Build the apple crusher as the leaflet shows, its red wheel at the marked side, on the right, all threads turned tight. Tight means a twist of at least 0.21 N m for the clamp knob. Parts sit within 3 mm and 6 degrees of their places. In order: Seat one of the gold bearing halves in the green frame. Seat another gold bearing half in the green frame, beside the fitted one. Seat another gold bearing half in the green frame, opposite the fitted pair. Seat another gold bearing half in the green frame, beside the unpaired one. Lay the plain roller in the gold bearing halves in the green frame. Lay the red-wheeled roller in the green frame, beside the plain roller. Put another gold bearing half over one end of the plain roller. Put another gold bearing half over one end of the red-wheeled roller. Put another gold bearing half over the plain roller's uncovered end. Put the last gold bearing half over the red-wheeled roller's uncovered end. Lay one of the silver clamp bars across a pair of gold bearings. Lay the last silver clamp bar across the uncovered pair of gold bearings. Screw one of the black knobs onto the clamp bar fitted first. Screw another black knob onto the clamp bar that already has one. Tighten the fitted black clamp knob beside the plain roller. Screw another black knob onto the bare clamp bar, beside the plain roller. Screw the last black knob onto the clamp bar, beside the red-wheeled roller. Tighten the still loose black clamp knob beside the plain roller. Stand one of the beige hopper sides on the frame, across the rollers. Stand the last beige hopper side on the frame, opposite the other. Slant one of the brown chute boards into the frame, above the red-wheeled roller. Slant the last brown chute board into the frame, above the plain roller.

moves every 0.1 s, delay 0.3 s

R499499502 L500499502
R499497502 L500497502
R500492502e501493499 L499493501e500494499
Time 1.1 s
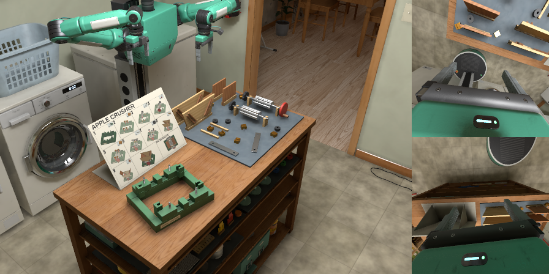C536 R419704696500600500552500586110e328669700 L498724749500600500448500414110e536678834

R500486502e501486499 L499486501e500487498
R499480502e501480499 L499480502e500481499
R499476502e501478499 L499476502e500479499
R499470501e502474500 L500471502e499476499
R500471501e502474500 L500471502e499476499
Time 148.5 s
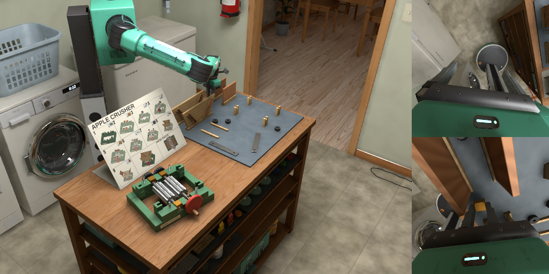C536 R507772724496600495562499422026e493689639 L443684824500600500521500402110e393653899

R498454492499501500500
R497460482500504500500e494478483
R496468472500507500500
R495480458500510500500
R493491447500512499500
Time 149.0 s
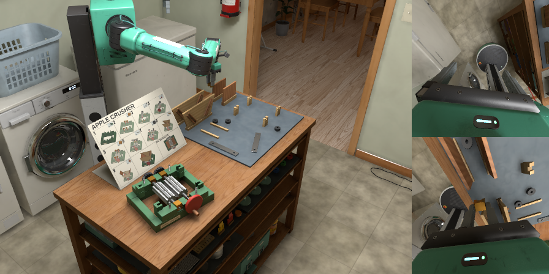C536 R507748722497600495561498421026e492677633 L443684824500600500521500402110e393653899

R492499439500513500500
R492502436500514500500
R492503435500514500500
R492503435500514499500
R492503436500514499500
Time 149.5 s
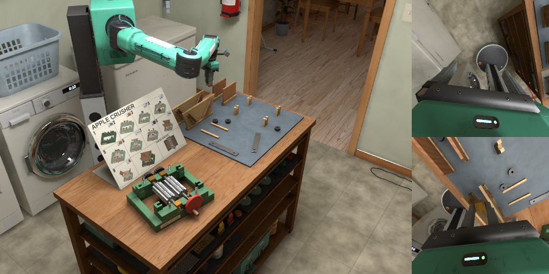C536 R504742697496600497544499410026e474674609 L443683824500600500521500402110e393653899

R492503437500515500500
R492503437500515500500
R492503437500514500500
R492503436500514500500
R492503437500514500500
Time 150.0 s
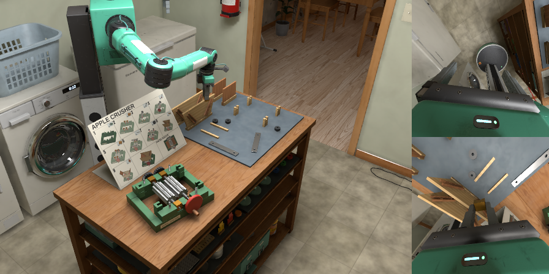C536 R500744663496600498519499402026e446671589 L443683824500600500522500402110e393653899

R493503436500515500500
R493502437500515500500e458495491 Le501500500
R492502437500514500500e462497494
R492503437500514499500e466498495
R492503436499514500500
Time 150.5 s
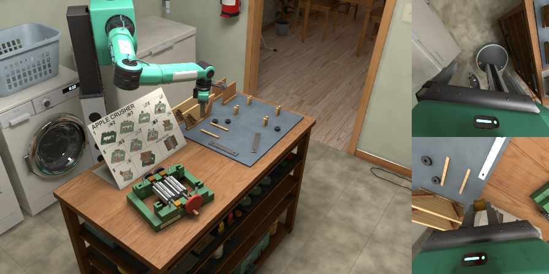C536 R496746630496600500493500400026e420667581 L443683824500600500521500402110e393653899

R493502437499514500500
R492503436500515500500
R492503437500515500500e486500499
R492502436500514500500e491501500
R492502436499514500500e496501500
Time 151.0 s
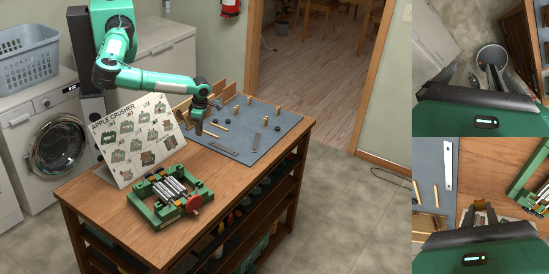C536 R492748596496600502468500405026e406665579 L443683824500600500521500402110e394653899

R492503437499514500500e500500500
R492502437500515500500e506501500
R493502437500514501500e512503500
R492503437499514501500
R493502440499513500500
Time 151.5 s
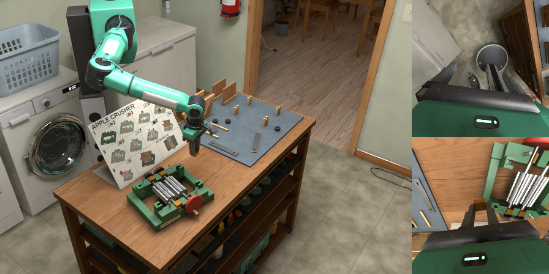C536 R488750562496600504444501417026e404666579 L443683824500600500521500402110e394653899

R493503445499512500500
R495509457499510501500
R497515470499507501500
R498521484499504500500
R498523494
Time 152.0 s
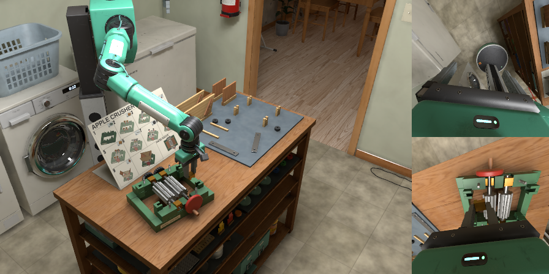C536 R484752531496600505426501433026e416668580 L443683824500600500521500402110e393653899

R498521499
R499516500500500500500
R499509501
hold
hold
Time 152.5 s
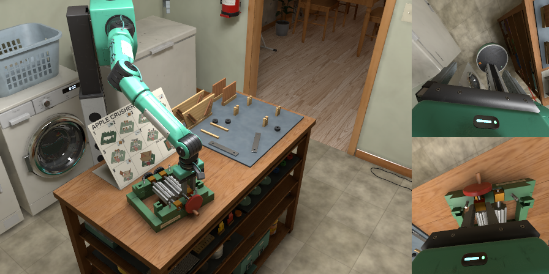C536 R483764524496600505423500437026e426670582 L443683824500600500521500402110e393653899

hold
hold
hold
R499498503
hold
hold
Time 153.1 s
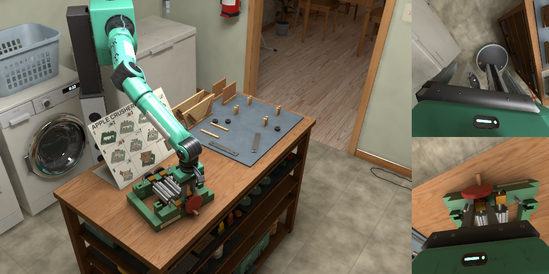C536 R483765524496600505423500437026e426670582 L443683824500600500521500402110e393653899

hold
hold
R499498501
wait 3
R499499501
R499500501
R499502501
R498503501
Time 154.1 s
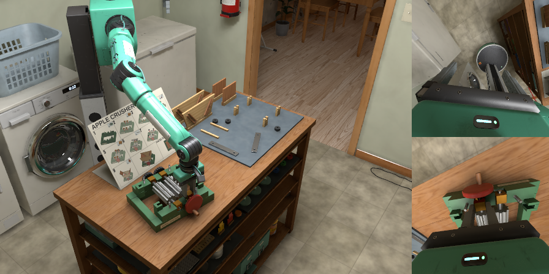C536 R483765525496600505423500437026e426670582 L443683824500600500521500402110e393653899

R498503501
R499503501
R499503501
R499503500
R499503500
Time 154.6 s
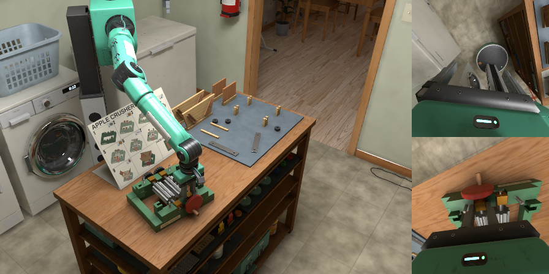C536 R483768525496600505423500437026e427671582 L443683824500600500521500402110e393653899

R499503501
R499502501
R499501501
hold
hold
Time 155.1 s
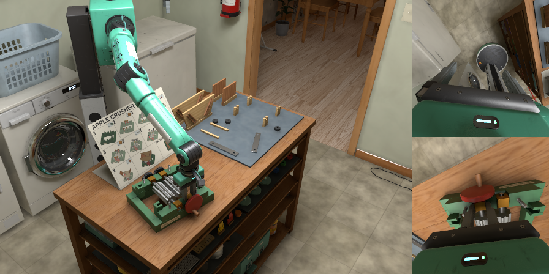C536 R483770525496600505423500437026e429671583 L443683824500600500521500402110e393653899

hold
R498499501500500501510
R498499501500500500506
hold
hold
hold
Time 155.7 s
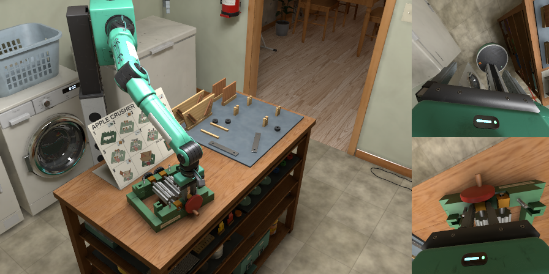C536 R483770525496600505423499437035e429671583 L443683824500600500521500402110e394653899

hold
R499489501
R500479501
R501470504500501500500
R504469508500502500500
R510477516499504500500
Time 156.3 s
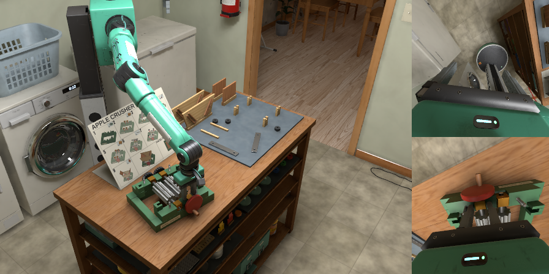C536 R484766525496600505423500437032e426670582 L443683824500600500521500402110e393653899

R517488525499506500500
R524497536499509500500
R531502544500511499508
R534505548500512499500
R535505551499512500500
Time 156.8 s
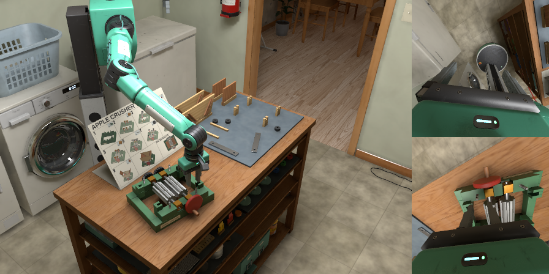C536 R491758535496600504417499444032e420668581 L443683824500600500521500402110e393653899

R535505552499513500500
R536505551499513499500
R535505551499513499500
R536505551499513499500
R535505551500513500500e533503511 Le500500500
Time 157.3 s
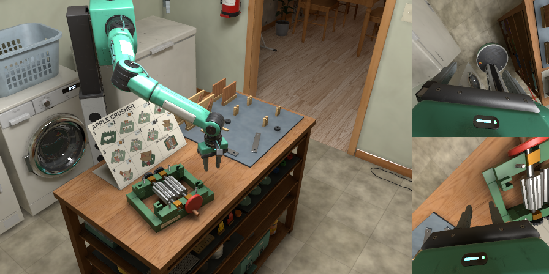C536 R510761560498600503407499464040e428669582 L443683824500600500521500402110e393653899

R535505551500512500500
R537503551499512499500
R534505550499513499500
R536505551499513499500
R536505550499513499500
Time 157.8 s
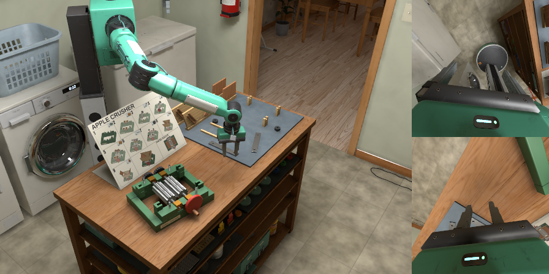C536 R530764587499600501401499487040e445671588 L443683824500600500521500402110e393653899

R536505552500513499500
R535505550500512499500
R533504547499511499500
R530505543499511499500e534506531
R522509533500509499500e527505527
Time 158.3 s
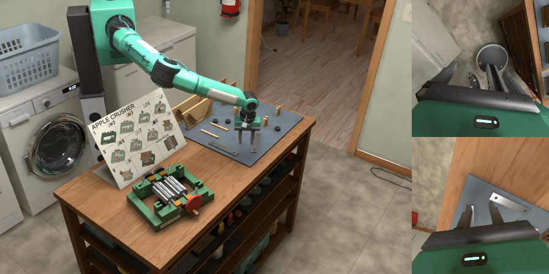C536 R549768613501600500401501510040e464675600 L443683824500600500521500402110e393653899

R515513523500506499500
R507516512
R503515505
R500510501
hold
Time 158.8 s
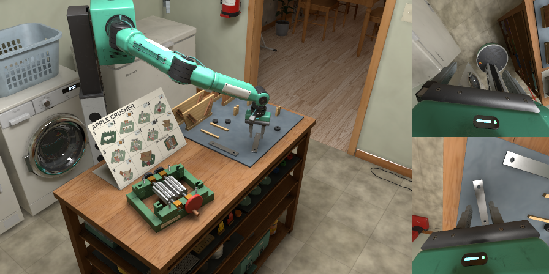C536 R561773628501600499403502524040e477678612 L443683824500600500521500402110e393653899

hold
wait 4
R499499499
hold
R498499500
hold
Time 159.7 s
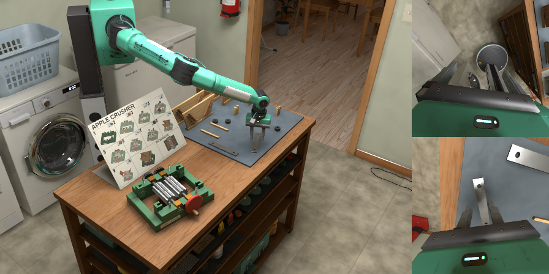C536 R561776629502600499403502523040e478680613 L443683824500600500521500402110e393653899

R498500500
R497504500500501501500
R495510499
R496514499500500501500
R498514500
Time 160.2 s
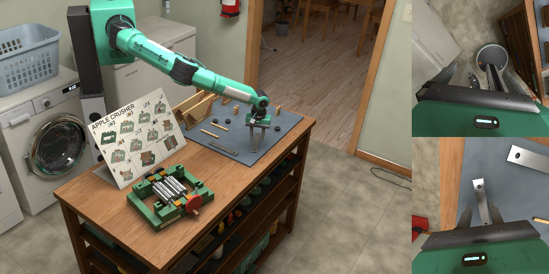C536 R561777628502600499403502523040e478680613 L443683824500600500521500402110e393653899

R498513501
R498510500
hold
R499501500
hold
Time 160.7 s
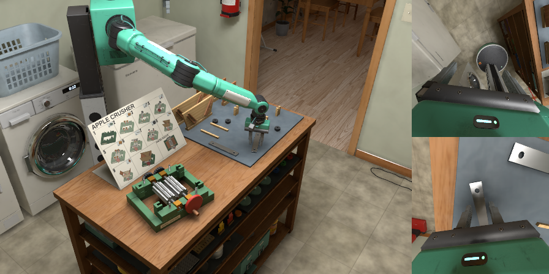C536 R560784628500600500403500524040e479684616 L443683824500600500521500402110e393653899

R499499501500500500474
hold
hold
hold
hold
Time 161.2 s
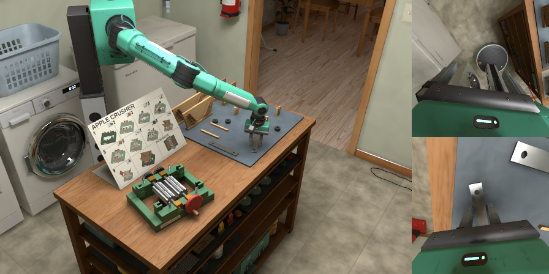C536 R560785628500600500403500524026e479685616 L443683824500600500521500402110e393653899

hold
R499488500
R498476499
R495468495500501500500
R489467489500502500500
R481473477501504500500
R473481466501506500500
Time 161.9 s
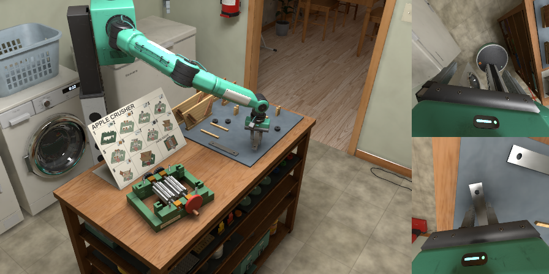C536 R559778627500600499403500524026e477681613 L443683824500600500521500402110e393653899

R466488456500507500500
R461489451500508500500
R459489448500509500500
R459489448500509500500
R459489448500509500500
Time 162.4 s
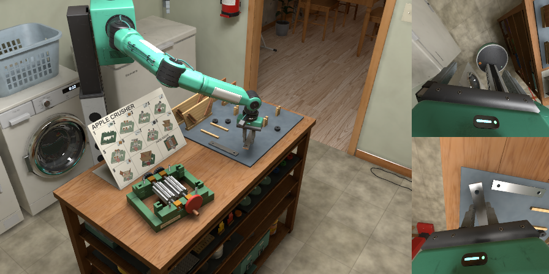C536 R545769609500600499406500534026e461675598 L443683824500600500521500402110e393653899

R459489449500509500500
R459489449500509500500
R459489448500508500500
R459489447500508500500
R459489449500509500500
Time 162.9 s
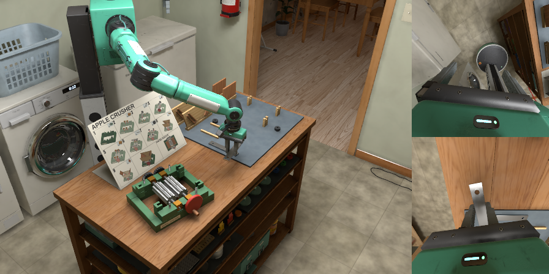C536 R524764582500600500413501549026e438671586 L443683824500600500521500402110e393653899

R459488448500509500500
R459488448500509500500e471499494 Le501500500
R459489449500509500500
R459489448500509500500
R459489448499508500500
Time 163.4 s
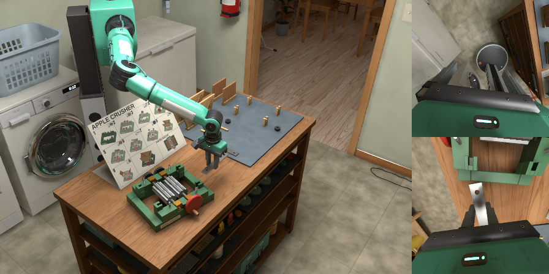C536 R502760554500600500422500562026e420668581 L443683824500600500521500402110e393653899

R460489449499508500500
R463490453500508500500
R466492458500507500500e497503500
R475500469499506500500e502505500 Le502502500
R482508479499504500500
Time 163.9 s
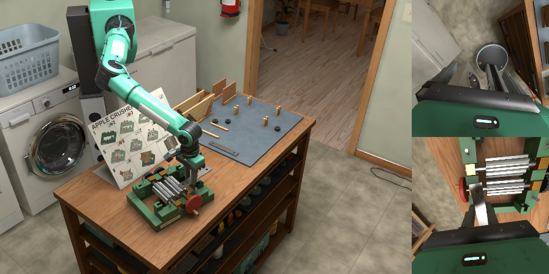C536 R482755527500600500432500573026e412668580 L443683824500600500521500402110e393653899

R491513489
R495515495
R498509499
hold
hold
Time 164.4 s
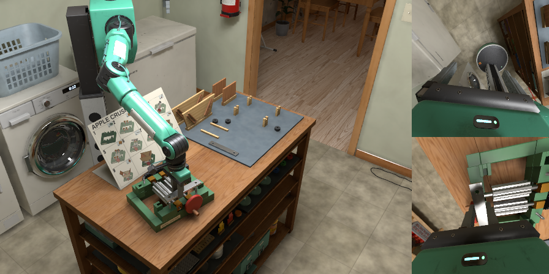C536 R474760516500600500437500577026e415669580 L443683824500600500521500402110e393654899

hold
hold
hold
R500498503
hold
hold
